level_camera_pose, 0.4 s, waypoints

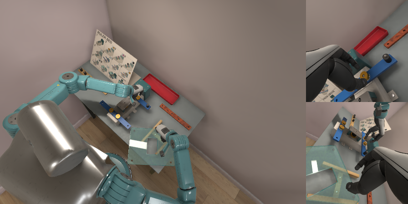R 108 948 255, 0 100 0, -48 0 88, 25, tips 15 19 124, 15 75 126, 6 43 74. L -30 981 521, 0 100 0, -64 0 -77, 18, tips 15 -24 124, 15 -70 125, 7 -44 74. Base. Camera 1120, 6 90 44, 100 -7 0
R527737314500600500452500588025t500500500i500500500m500500500 L493745380500600500436500423018t500500500i500500500m500500500 B500500500

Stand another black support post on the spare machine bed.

Rm500500499 L461746399499600500439499421019
